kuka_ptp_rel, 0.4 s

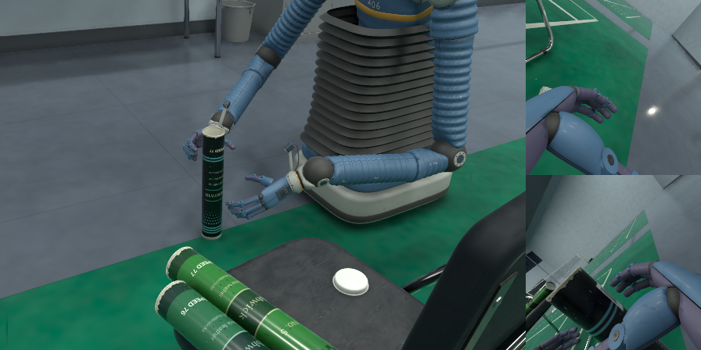R joints 33 34 -43 97 10 11 110, 690 -46 313, 17 99 0, 99 -17 0, 108, tips 15 -20 141, 23 103 142, 6 103 142, -11 104 137. L joints 17 12 -5 107 33 -36 66, 710 160 277, 43 -84 -34, -80 -53 28, 102, tips 15 17 142, 23 -100 142, 6 -100 142, -11 -101 137. Torso joints 52. Camera 1385 1251 1080, -49 -71 -50, -84 53 7

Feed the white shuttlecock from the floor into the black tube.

R: PTP_REL {A1 1.00, A2 -3.26, A3 -0.51, A4 -0.78, A5 -0.79, A6 -2.02, A7 -1.06}
L: PTP_REL {A1 4.32, A2 0.96, A3 -1.49, A4 -1.82, A5 -27.82, A6 -18.98, A7 25.73}
L: GRIP(102.5)
